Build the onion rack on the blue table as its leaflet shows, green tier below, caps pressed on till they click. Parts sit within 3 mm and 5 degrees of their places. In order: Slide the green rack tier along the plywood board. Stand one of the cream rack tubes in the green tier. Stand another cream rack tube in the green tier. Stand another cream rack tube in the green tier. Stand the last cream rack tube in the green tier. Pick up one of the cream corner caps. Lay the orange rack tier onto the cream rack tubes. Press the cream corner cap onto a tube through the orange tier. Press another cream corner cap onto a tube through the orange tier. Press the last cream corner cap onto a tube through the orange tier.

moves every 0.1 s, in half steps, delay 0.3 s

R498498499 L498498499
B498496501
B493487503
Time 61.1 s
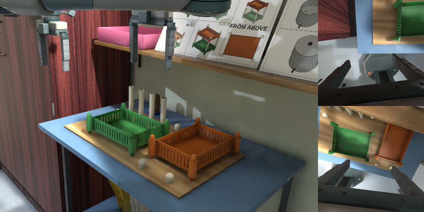C520 R493549485500600500580500439128e520492405 L400566533500600500580500440128e336510588

L497498496 B487475505
B481464508
R503498488 B476455510
B472448511
B471445511
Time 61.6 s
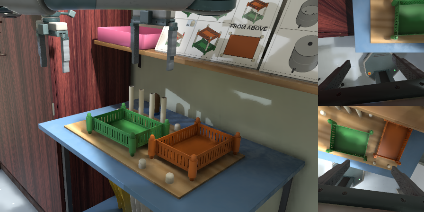C520 R496549480500600499580500440128e523492401 L402566528500600499580499441128e337509582

B472446511
B474451511
B478457510
B482466507
B488478504
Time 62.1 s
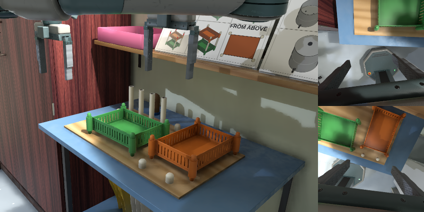C520 R508549455500600500583500444128e537492379 L412566499500600500583500444128e345509554

B495491502
hold
hold
hold
hold
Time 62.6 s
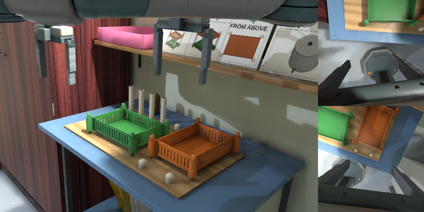C520 R514549445500600500584501445128e546492369 L417566487500600500584500445128e348510537

hold
hold
hold
hold
hold
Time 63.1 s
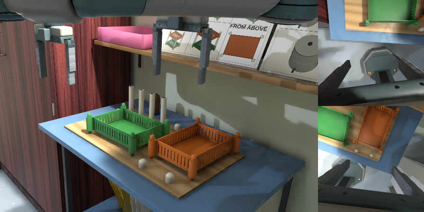C520 R514549446500600500584500445128e546492368 L417566488500600500584500446128e349509538

hold
hold
L507508508500502500460
L517520523500502500460
L535542547500504500460
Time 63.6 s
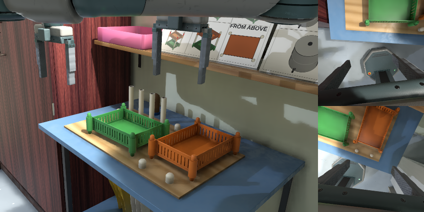C520 R513549446500600500584500445128e546492368 L417566488500600500584500446128e349509538

L551558568500506500460
L562570581500508500460
L568576587501510498472
L570578588501510498500
L572578589502510497500
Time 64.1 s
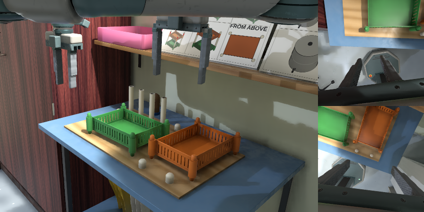C520 R514549446500600500584500445128e546492368 L424573497499600499582500443046e349513537

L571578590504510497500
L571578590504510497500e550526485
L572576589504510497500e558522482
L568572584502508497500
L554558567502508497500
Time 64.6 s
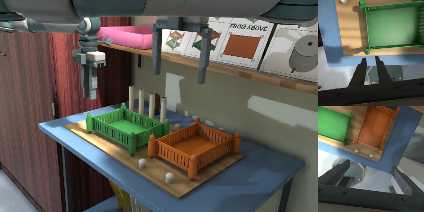C520 R514549446500600500584500445128e546492368 L439590516499600499578500437027e355520535

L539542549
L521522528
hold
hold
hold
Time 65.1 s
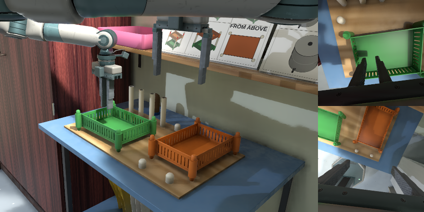C520 R514549446500600500584500445128e546492368 L451604531499600499574500433027e366525531

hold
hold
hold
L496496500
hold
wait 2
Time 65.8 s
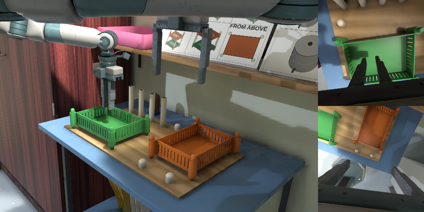C520 R514549446500600500584500445128e546492368 L452605531500600500574500433027e367526531

hold
L488496505
L475494511
L452490524500498500500
L433488533
L422492541
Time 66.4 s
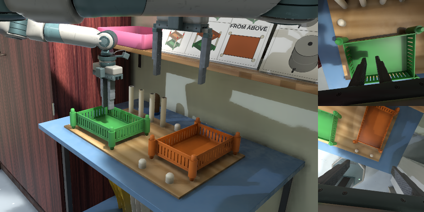C520 R514549446500600500584500445128e546492368 L451604532500600500574500433027e367525531

L422500541500502500500e435492514
L438506532
L456508521
L475506511
L488504505
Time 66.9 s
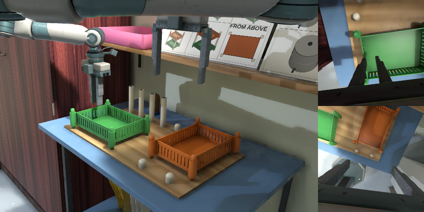C520 R513549446500600500584500445128e546492368 L437603540500600500574500433027e354524534

hold
hold
hold
L498510499500502500500
L500524500
L500546500
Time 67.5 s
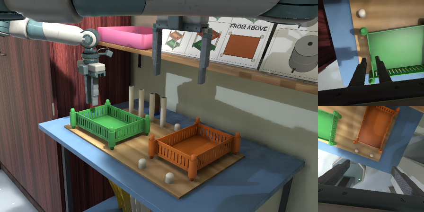C520 R514549446500600500584500445128e546492368 L433605542500600500574500433027e349524535

L499560502
L497562501
L497550501
L497536498
L497526496
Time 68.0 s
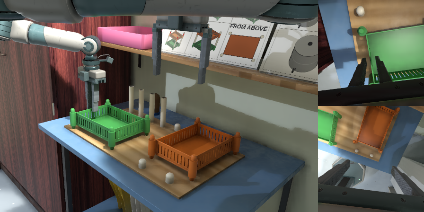C520 R514549446500600500584500445128e546492368 L433613542500600500574500432027e350527533

L498516499
L498508499
hold
L498498499500500500472
L498498499
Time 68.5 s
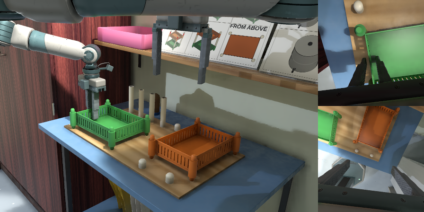C520 R513549446500600500584500445128e546492368 L433620542500600500574500432027e351532532

hold
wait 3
L499490497
L505480491
L521478480500502500500e524488502
L538480464499504497500
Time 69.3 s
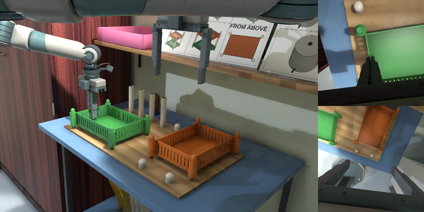C520 R514549446500600500584500445128e546492368 L434620542500600500574500432003e351532531

L556486449499506497500
L567490441497506496500
L561498445497506498500
L545506457
L526512474497502496500
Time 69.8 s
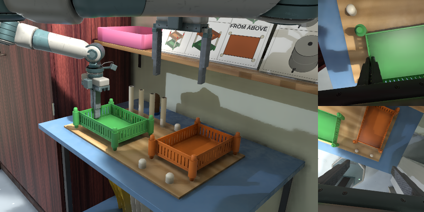C520 R513549446500600500584500445128e546492368 L439617537499600501572501431003e356531531

L511514488
L503510495
hold
hold
hold
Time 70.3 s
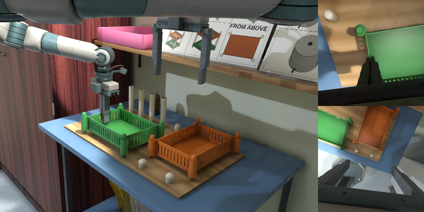C520 R514549446500600500584500445128e546492368 L449619529500600500571500429003e365534528

hold
L498498499500500500525
hold
hold
L496500500
hold
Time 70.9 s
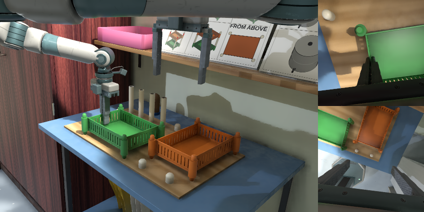C520 R514549446500600500584500445128e546492368 L449620529500600500570500429003e365534528

hold
hold
L498482499500500500514
L498464499
L498436499e499464513
L497416501
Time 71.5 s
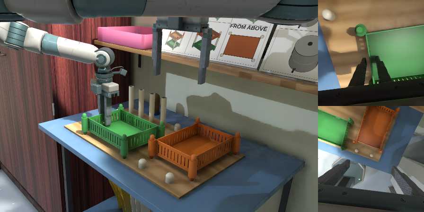C520 R514549446500600500584500445128e546492368 L449620529500600500571500429028e365534528

L500408504504500497500
L507412508507500495500
L519426520515500486500
L531440536522500478500
L538456547527500472500
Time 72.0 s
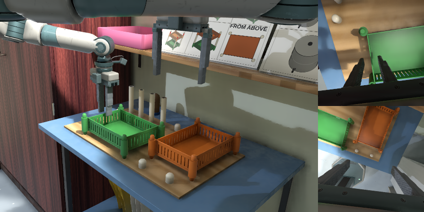C520 R514549446500600500584500445128e546492368 L449607529501600501571500429042e364527531

L545468551529498468500
L548478554532498468500e485500503
L551484556532498468500
L554488560535500467500
L555490561533500466500
